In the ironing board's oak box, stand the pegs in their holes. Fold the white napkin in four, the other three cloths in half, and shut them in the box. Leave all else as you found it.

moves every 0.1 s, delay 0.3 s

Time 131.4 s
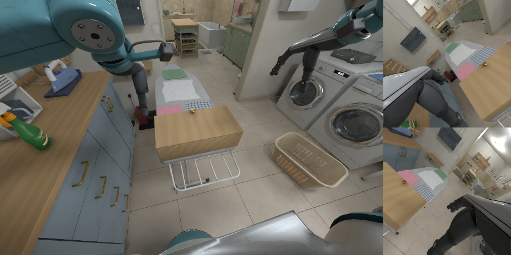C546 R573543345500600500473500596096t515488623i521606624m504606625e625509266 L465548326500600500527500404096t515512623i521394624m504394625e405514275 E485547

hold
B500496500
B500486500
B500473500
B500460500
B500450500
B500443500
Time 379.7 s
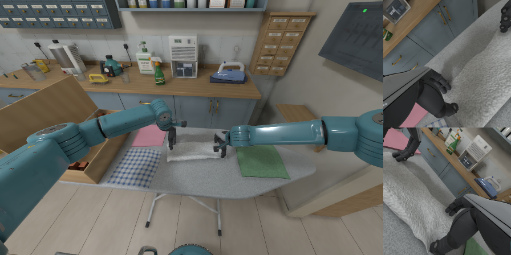C542 R533622348500600502485498599081t515496624i521592625m504592625e593541290 L475620350500592462499462408036t515479624i521428625m504428625e416561302 E506543

Rt500502501m500505500
Rt500507502m500504500
Rt500508502m500504500
Rt500507501
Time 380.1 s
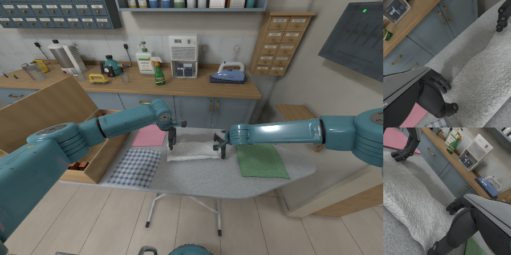C542 R533623349500600501485499599094t515488623i521598625m504596625e593541290 L475620350500592462499462408036t515479624i521428625m504428625e416561302 E506543

Rt501507501
R500499501499500500500t501507501 Li500494501
R500497501497500500500
R500495501495501499500t500502500m500499500
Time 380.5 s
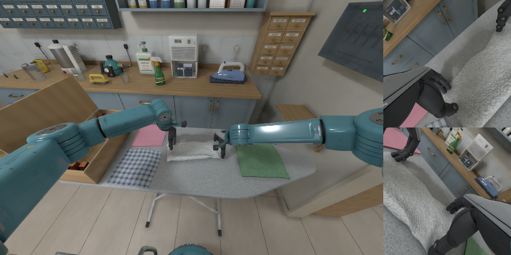C542 R533622349500600501485499599091t515493624i521598625m504600625e593541290 L475620350500592462499462408036t515479624i521428626m504428625e416561302 E506543

R499492500493501499500t500498500m500498500e494487503
R499491498492501499500e492486504
R501493496492501499500
R502495492491502499500t500499500m500499500 Li500493500
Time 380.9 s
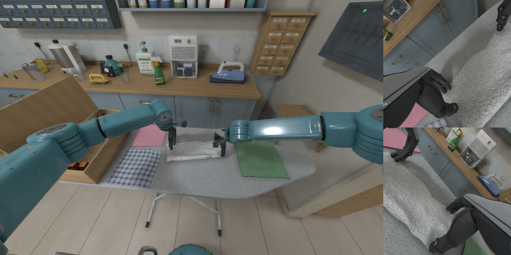C542 R533621348501600496486504599086t515498625i521598625m504600625e592539291 L475620350500592462499462408036t515479624i521428626m504428625e416561302 E506543

R502495491491502499500
R502496491491502499500
R502498492492502499500
R501500494494501499500
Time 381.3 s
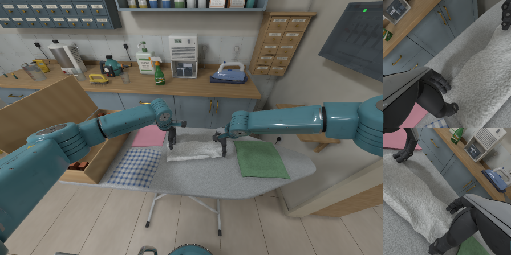C542 R534618345502598482488518598088t515495625i521598625m504599625e590534292 L475620350500592462499462408036t515479624i521428625m504428625e416561302 E506543

R500501496
R500503499
R501504500499500500500
R500505500 Li500494501
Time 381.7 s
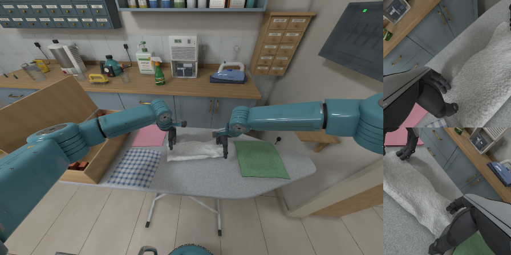C542 R534617342503596473490527596088t515495625i521598625m504598625e590533292 L475620350500592462499462408036t515479624i521428625m504428625e416561302 E506543

R499504500
R500503501
hold
hold
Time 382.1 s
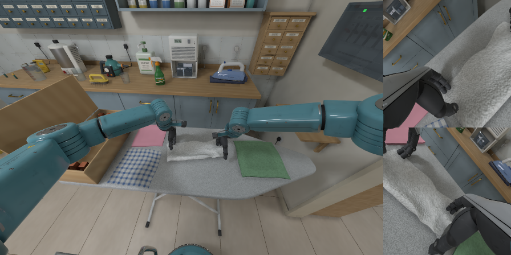C542 R534619342503596472490528596088t515495625i521598625m504598625e589534292 L475620350500592462499462408036t515479624i521428625m504428625e416561302 E506543

hold
R500501501500500500500m500501500
R500501503
R499501505500499500500
R499501507m500502501
R499501508500498500500
R499501508
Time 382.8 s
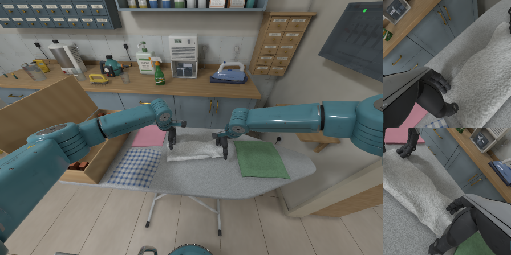C542 R534619342503596473490527596087t515495625i521598625m504597625e589535292 L475620350500592462499462408036t515479624i521427625m504428625e416561302 E506543

R499501508499498500500m500503500
R499501508m500504500
R499501508500498500500
R499501507 Li501495501
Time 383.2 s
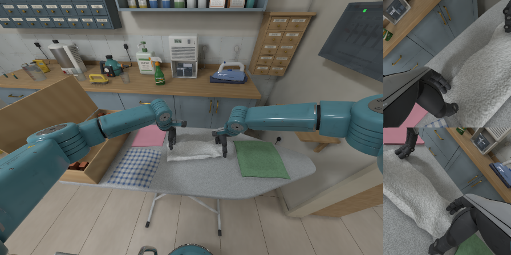C542 R534619346503596473488527596087t515495625i521598625m504597626e587536293 L475620350500592462499462408036t515479624i521427625m504428625e416561302 E506543

R500502506m500504499
R500502504e495497502
Re497498501 L500502500
Rm500505500
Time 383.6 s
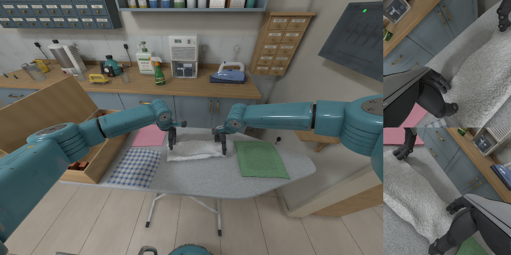C542 R534619348504596473486527595087t515495625i521598625m504597626e586537294 L475620350500592462500462408036t515479624i521428625m504428625e416561302 E506543

R500501501 Li500495501
hold
L500502501499500500500
Rm501502500 Li500495501
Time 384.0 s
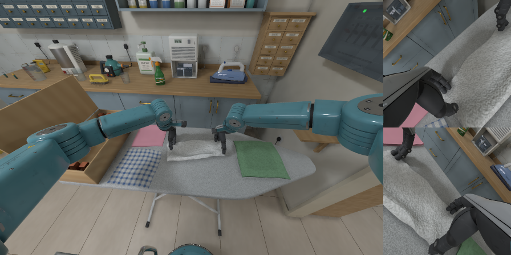C542 R534619349504596474486527595088t515495625i521598625m504599625e585536294 L475620350500592462500462408036t515479624i522427626m504428625e416561302 E506543

R500501500i500499500m500501500 L500502500
R500499500i500499500m501500500 L500500500500500500500
R500497500500500500500t500502500i500499500m500498500 L500498500501500500500
R500493500502500500500t500505501i500497501 L500493500502500500500i500495500
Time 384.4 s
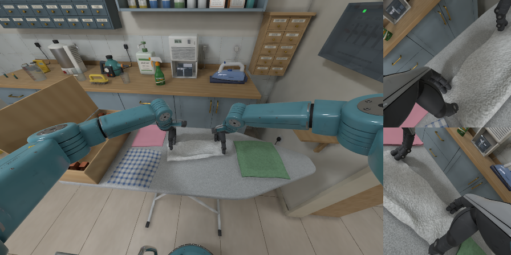C542 R534619349504596474486527595088t515495625i521598625m504599625e585536294 L475620350500592461500461408036t515479624i521428626m504428625e416561302 E506543

R500490499503501500500t500501500i500498500 L500488499503500500500
R500488499503502501500t500502500i500498500 L499484499504500500500i500502499
R501488499503503501500t500507500i500495500m500497500 L498483499505500500500i500504499e492490501
R502489499503505500500t500502500i500498500m500495500 L497481499505500500500i500504499
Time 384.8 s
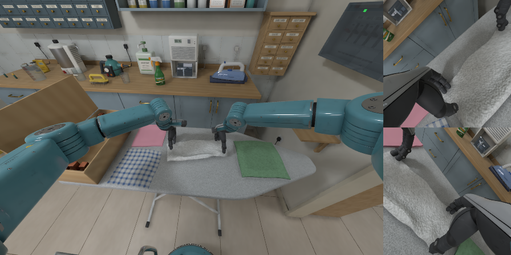C542 R534617349504597475486525596083t515498625i521596626m504598625e586535293 L475618350500593463500463407038t515479624i521423626m504428625e415560301 E506543

R503490498504507500500t500502500i500498500m500498500 L495477497505501500500i500503500
R504492497504510499500t500508500i500494500m500496500 L491473496505501500500
R505495496504513499500t500502499i500497499m500495500e502492498 L488469495506501500500
R506496497504514499500t500502499i500497499e500492499 L487468494506501500500
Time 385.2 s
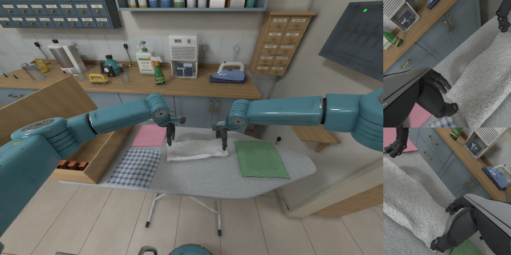C542 R534611349502598481493520598076t515502625i521592626m504594625e589531292 L473609349500596471499471404037t515479624i521427625m504428625e410555301 E506543

R506496497503514499500t500502499i500497500m500495500 L487467494506501500500
R506496496503514499500t500504500m500495500 L487467494506501500500
R506496496504515499500t500505500i500495500m500498500 L487467494506501500500
R506496495504515499500t500511500i500491500m500497500 L486468494506501500500
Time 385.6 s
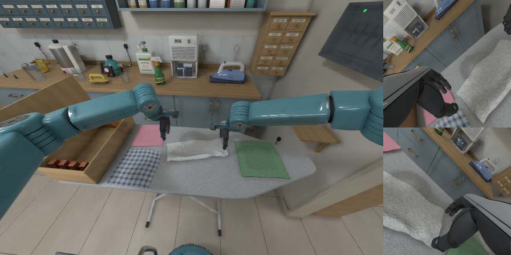C542 R536610348500599486510514598068t515505624i521588625m504589625e589529292 L469597347500598479498479402036t515479624i521428626m504428625e405552299 E506543

R505496496504514499500t500504500i500496500m500496500 L486467495506502500500
R505496496503514499500t500503500i500497500m500495500 L486468495506502500500
R505497496503515499500m500495500 L487469496505501499500e486485491
R505498497502515499500t500502500i500498500m499500500 L487471497505501499500e487485491
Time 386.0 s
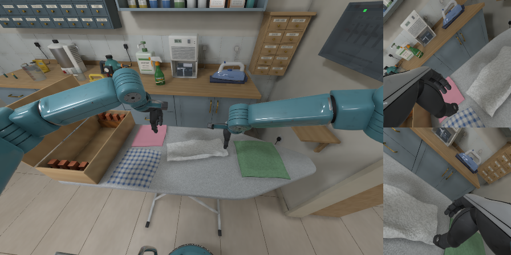C542 R539608346498600491531509595054t515514624i521580625m504585625e589527291 L463583345500599488496488401036t515479624i521428626m504428625e397546296 E506543

R504499497501515499500t500509499i500494499m500499499e492498503 L487473499505501500500
R504499497501516499500t500502500i500499500m500499500e489497504 L486475500504501500500
R504499498501516499500t500498500i500502500m500498500e490501504 L486475501504500500500
R503500498500516499500e490502504 L486475501504500500500
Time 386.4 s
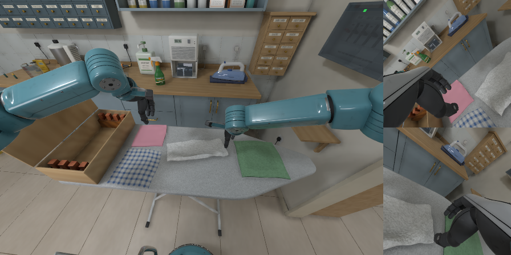C542 R541607345498600496551505586049t515515624i521578625m504581625e588527292 L457570344500600497494497400036t515479624i521428626m504428625e391540292 E506543

R503500498500516499500 L487475501504501500500
R504500498500516499500 L486475501504501500500
R503500498501515499500 L486476501504500500500
R503500498501515499500 L486475501504500499500
